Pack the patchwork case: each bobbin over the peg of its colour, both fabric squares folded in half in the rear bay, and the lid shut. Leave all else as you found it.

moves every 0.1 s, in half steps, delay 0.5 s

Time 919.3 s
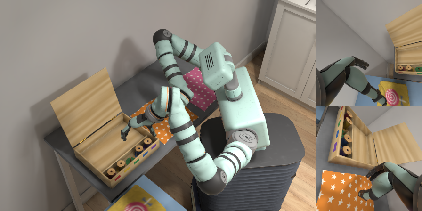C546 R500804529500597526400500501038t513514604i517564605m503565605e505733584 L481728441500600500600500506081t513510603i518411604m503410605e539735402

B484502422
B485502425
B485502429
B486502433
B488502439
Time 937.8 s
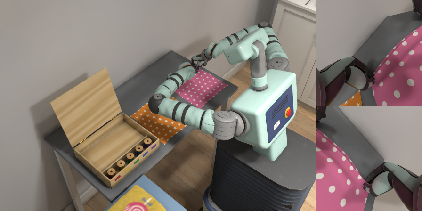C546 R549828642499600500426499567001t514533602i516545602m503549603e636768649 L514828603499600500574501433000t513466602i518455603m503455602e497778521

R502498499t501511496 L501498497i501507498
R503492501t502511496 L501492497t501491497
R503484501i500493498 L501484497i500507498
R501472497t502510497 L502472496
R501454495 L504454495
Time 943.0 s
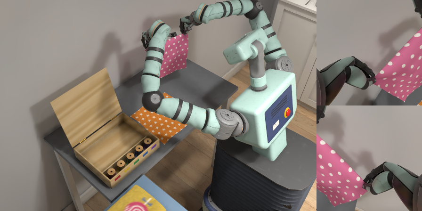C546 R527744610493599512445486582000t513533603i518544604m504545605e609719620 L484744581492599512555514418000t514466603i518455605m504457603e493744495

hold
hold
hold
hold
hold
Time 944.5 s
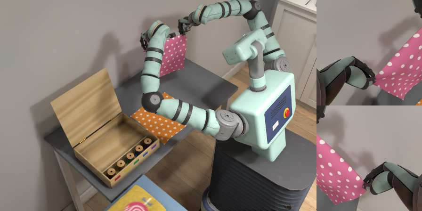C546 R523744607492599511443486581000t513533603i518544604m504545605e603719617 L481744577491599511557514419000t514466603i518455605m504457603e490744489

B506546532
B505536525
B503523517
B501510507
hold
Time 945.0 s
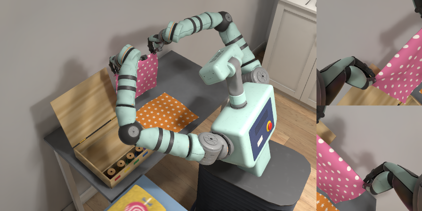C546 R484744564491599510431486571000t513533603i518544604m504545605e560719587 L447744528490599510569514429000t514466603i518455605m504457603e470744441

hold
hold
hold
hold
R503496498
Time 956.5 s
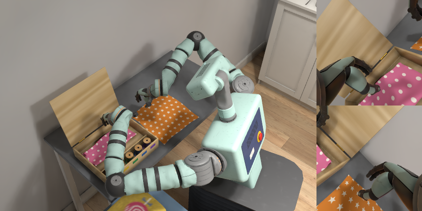C546 R479805551493600506428491569038t513514604i518565605m503565605e541740588 L443805514493600506572509431038t512486605i518435605m504435605e462777419

R555524577497502495500 L553522576498502497500
R538536570497502495500 L534534571
R520542560 L515542563499500498500
R502534540501500497500 L501534541499500498500
R493520520499498498500 L490522519
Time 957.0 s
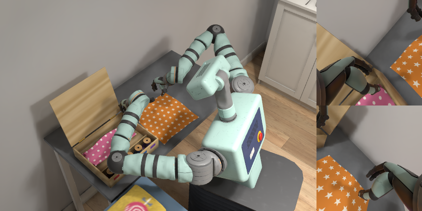C546 R499807574496600502430496571038t513514604i518565605m503565605e570744606 L463807538497600503570504429038t512486605i518435605m504436605e462776448

R493506504 L491510505500500500500
R499498498
hold
hold
hold
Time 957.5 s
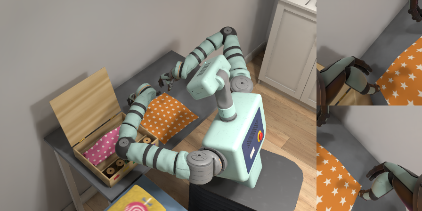C546 R504816589499600500430499571038t513514604i518565605m503565605e581750610 L467816552499600500570501429038t512486605i518435605m504436605e466781462

hold
R500496496 L500496496
R498496492 L499496494
hold
hold
hold
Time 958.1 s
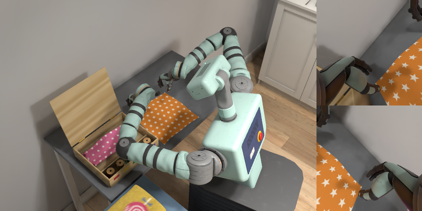C546 R504817589499600500430499571038t513514604i518565605m503565605e581750610 L467817553499600500570501428038t512486605i518435605m504436605e467781463

R500512500 L501514497
R500530500502502499500 L499530498
R499538498 L497538499
R501538497 L499538498502502499500
R502532499 L501532497
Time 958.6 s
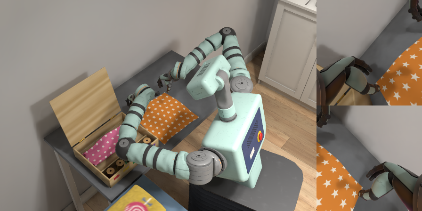C546 R503817588499600500430499571038t513514604i518565605m503565605e581750610 L466816552499600500570501429038t512486605i518435605m504436605e466781462

R502524496 L502526496
R502512496 L501512497
L501508497
Rm501499500
Rt501497501 Lt501501500
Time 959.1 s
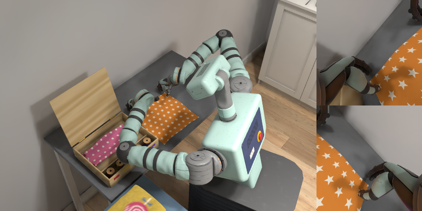C546 R503827589500600501430499572038t513514604i518565605m503565605e577755611 L466827552500600501569500428038t512486605i518435605m504436605e467787461

Rt500501501i500498500m501497500 Lt501498500i500503500m500502500
R500506500t500507500i500492500m500492500 L499506498501498502500t501492500i500509500m500508500
Rt500511500i500489500m500488500 Lt501488500i500512500m500512500
Rt501511500i500489500m500488500 Li500513500m500512500
Rt501505499i500496499m500498499 Lt501495499i500503499m500501500
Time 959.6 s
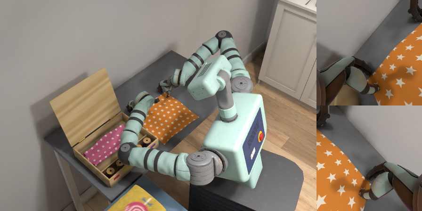C546 R503828588500600500430499572036t512516604i518565605m503565605e577756611 L466828552500600501569500428037t512485605i518435605m504436605e467788462

Rt502519495i499490497m500495498 L497508502t502481496i499509497m500504499
Rt504531489i499484494m500492496 Lt503470490i499515494m500507497
Rt505535486i499483493m500490496 Lt504464486i499519492m500511496
Rt504524489i500489495 Lt503473488
Rt503520491i500489496m500495499
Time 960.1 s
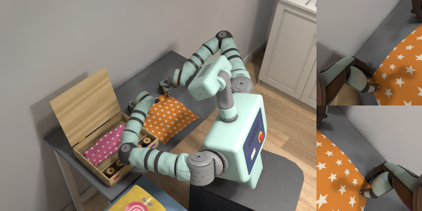C546 R503828588500600500430500572022t512519605i518553605m504553605e576756611 L466827552500600501570501428022t512483605i518449606m504447605e467788462

Rm500495499 Lm500504499
Rt503519491i498488495 Lt502481491i497512495
Rm500494498 Lt502482493i497511496
Rt502515493i498489496 Lt502484494i497510497
Rt503511496i501491497m501496499 Lt502487495i498509497m500502500
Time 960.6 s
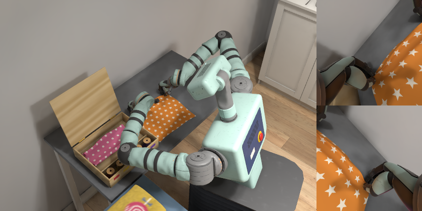C546 R503828588500600500430499572000t513534601i518545602m504547602e576756611 L466828552499600501570501428000t514467601i519456602m504454602e467788462

Rt503508497i502493498m501497499 Lt501491497i499507498m500501501
R502496499t502508497 L498498497t502491497
R502490499t502508497i500494498m500497499 L498492497
R501482497t501508498 L500484496
R502472496t501507498 L501472495m500501500
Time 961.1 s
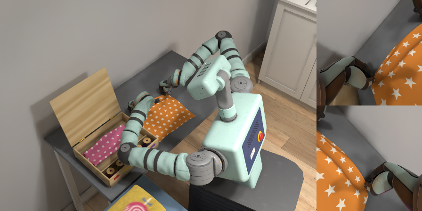C546 R503828588499600501430499572000t512536601i516545603m503546603e577756611 L466828553499600501570501428000t512466602i517456604m503456603e467788462

R504454495 L504454495
R504440495t501507497i499493498 L504440495
R502436496 L502434496
R500438496 L502438496
R501452497 L502452496
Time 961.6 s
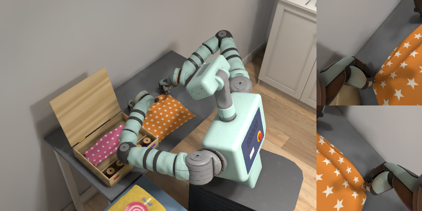C546 R503826589500600501430499572000t513535602i518546604m503545604e577755611 L466826552499600501570501428000t512466603i518456604m503456604e467788461

R501468497 L501468497
R501482497 L501484497
hold
hold
Lt502491497
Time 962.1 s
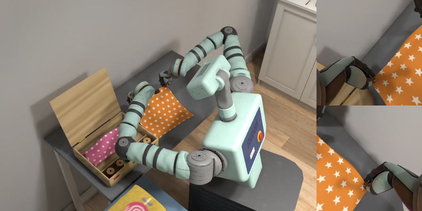C546 R503811588499600501430499572000t513535602i517545604m503545604e582749610 L466811552499600501570501428000t512466603i518456604m503456604e466779462

hold
R502494496 L501492497
R502486496 L502486496i499508497
R504472495 L503472494m501502499
R506454494e505480493 L505456493
R507438492 L508438491t502490496
R507424489 L509422488
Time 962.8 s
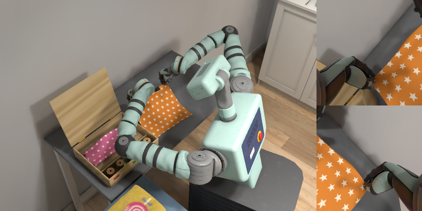C546 R504808588500600501430499572000t513535602i517545604m503545604e583748610 L466808552499600501570501428000t512466603i518456604m503456604e466776462

R509414488 L509414488
R511410487 L509410488
R511408487 L510410490
R509410488 L509410488
R509410488 L509408488
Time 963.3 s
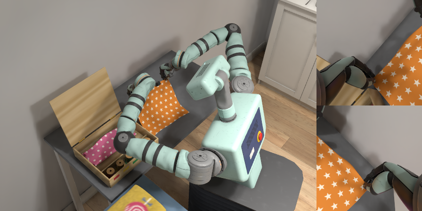C546 R505794587499600501430499572000t513535602i517545604m503545604e586742608 L468794550499600501570501428000t512466603i517456604m504456604e466768462

R509410488 L509410488
R500412484500498500500 L502412483500498500500
R483416478503494501500 L484416477501496502500
R461432469504490502500 L463432468502492503500
R442454459504488502500 L445454456504488502500
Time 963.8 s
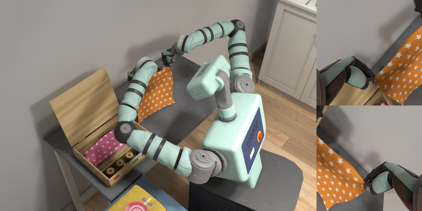C546 R507772584499600501431499572000t513535602i517545604m503545604e588737606 L470772548499600501570501428000t512466603i517456604m504456604e468754462

R431474452504488502500 L434474450504488502500
R428488447503490505500e432480470 L431486445503488505500
R431496445503490505500 L434494441503488505500
R434498441503490505500 L437498439502490503500
R434500441503490505500 L437498439502492503500
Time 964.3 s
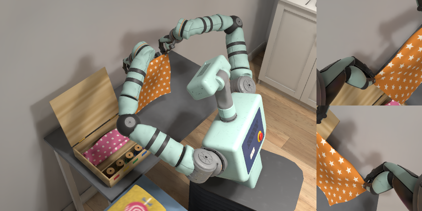C546 R502751579498600502427498568000t513535602i517545604m503545604e583728601 L465751542498600502573503432000t512466603i517456604m504456604e471741460

R434500441503490505500 L436498437502492503500
R435496438501492506500 L438494436502490503500
R435494438501492506500 L440490435500490504500
R437492439503490505500 L441490437500490504500e493522467
R438494441503490505500 L442490439503490505500
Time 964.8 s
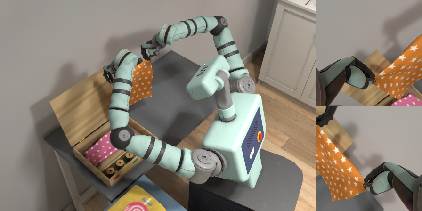C546 R482749564496600504420494560000t513535602i517545604m503545604e564723592 L446749527495600504580507440000t512466603i517456604m504456604e467742447

R438500444501490506500 L440498440502490503500
R439508445501490506500 L441506442500490504500
R447518452501492506500 L450516448500492504500
R459526461501494506500 L463522459501494502500
R473526474500494504500 L475520473501496502500
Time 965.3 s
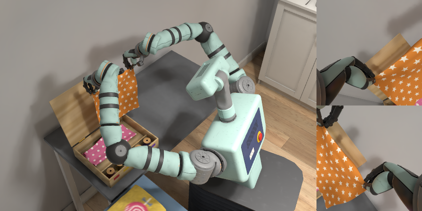C546 R462747545492600506415490552000t513535602i517545604m503545604e544722575 L426747507490599506585511448000t512466603i517456604m504456604e464748432

R485518486 L487514485
R494508494 L496508493
R502502499
hold
hold
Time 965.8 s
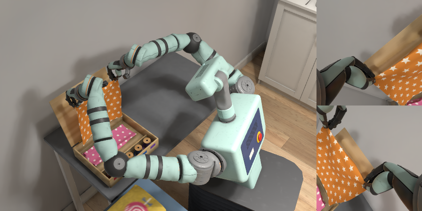C546 R448753532489599506412487546000t513535602i517545604m503545604e533727564 L413753494488599506588514454000t512466603i517456604m504456604e464753424

hold
hold
R504498502 L505496501
R507498505 L507496505
hold
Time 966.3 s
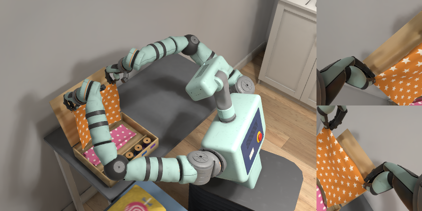C546 R447754532488599506412487546000t513535602i517545604m503545604e532728564 L412754493488599506588514454000t512466603i517456604m504456604e464754423

hold
hold
hold
hold
hold
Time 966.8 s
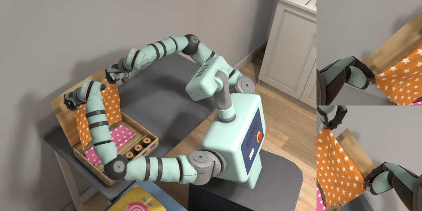C546 R447754532488599506412486546000t513535602i517545604m503545604e532728564 L412754494488599506588514454000t512466603i517456604m504456604e464754423

hold
hold
R503506501 L504504500
R503518501 L504516500
R503534501 L503534501
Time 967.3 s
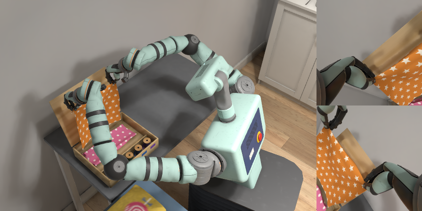C546 R447754532488599506412487546000t513535602i517545604m503545604e532728564 L412754494488599506588514454000t512466603i517456604m504456604e463754423

R504546500 L504548500
R510554497 L509554495
R517554490 L516554488
R529552479499500498500 L528552477499500498500
R538552466498500497500 L539550468498500497500
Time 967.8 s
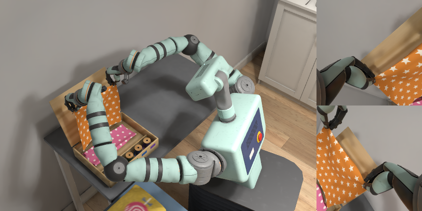C546 R447759532488599506412486545000t513535602i517545604m503545604e531730566 L412759494488599506588514454000t512466603i517456604m504456604e463756421

R544552463 L544550463500500496500
R544552463498500497500 L543552462500500496500
R544552463499500494500 L543552462497500495500
R544552463 L544552463497500495500
R544552463498500497500 L544552463497500495500
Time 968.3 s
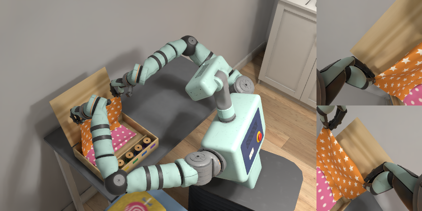C546 R452775527489599506412487546000t513535602i517545604m503545604e531733569 L418775489488599506588513454000t512466603i517456604m504456604e465763410

R544550463498500497500 L543550462
R540546465498500497500 L540546465498500497500
R536540470498500497500 L534540471
R526528481 L525528479498500497500
R516516488499500498500 L516516488
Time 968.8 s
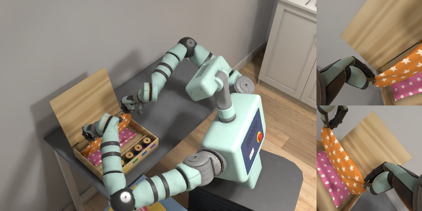C546 R464791517491600505412490546000t513535602i517545604m503545604e529734566 L429791478491600504588510454000t512466603i517456604m504456604e472765395

R509506495 L509506495
hold
R503496501
hold
hold
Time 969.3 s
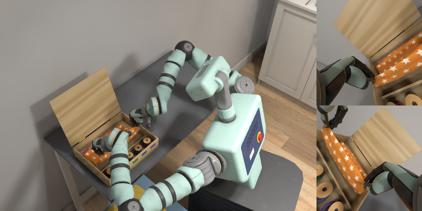C546 R472800510493600504411492546000t513535602i517545604m503545604e527735563 L437800471493600504589508454000t512466603i517456604m504456604e478764387

hold
R496500509 L495498507
R483504519502500503500 L483502519502500503500
R467508535503500505500 L467508535503500505500
R457514545503500505500 L456514544504500507500
R453524547502500508500 L453522547504500507500
R456532544502500508500 L454530545503500505500
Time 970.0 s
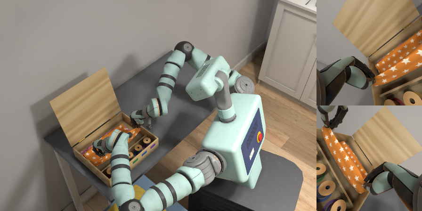C546 R472801510494600503411493546000t513535602i517545604m503545604e526736562 L437801471494600503589507454000t512466603i517456604m504456604e478765387

R463538540 L462538538501500506500
R469542534 L469542534
R474542527 L475544526
R480540521501500502500 L481542520
R493534511 L491532512
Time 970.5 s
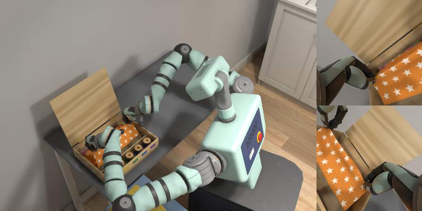C546 R461806520489599506412488546000t513535602i517545604m503545604e525742567 L426806482490599506588512454000t512466603i517456604m504456604e471773395

R502524503 L501522502
R504510500 L504510500
hold
hold
hold
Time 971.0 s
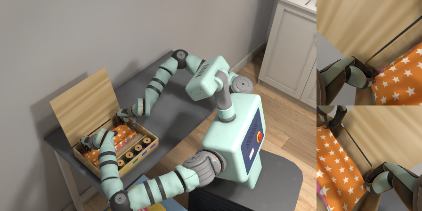C546 R452818528489599507412487546000t513535602i517545604m503545604e523753570 L417818489488599506588513454000t512466603i517456604m504456604e467783404

R503496501t501505499i500497499m500501501 L502494499t502493498i500505498m500499500
R503494501t500492502i500509501m500511502 Lt501504500i501494500m499491501
R503492501t500477502i500520501m500522502 L503492501t501516501i501483501m499482501
R503490501t500472502i500524501m500525501 L503488501t501520501i500483501m500484501
R503482501i500520500 L503478501t500518501i500483500m500486500
R504470500 L503466501t500510500i500491500
R503450501m500508500 L503442501t500504500m500496500
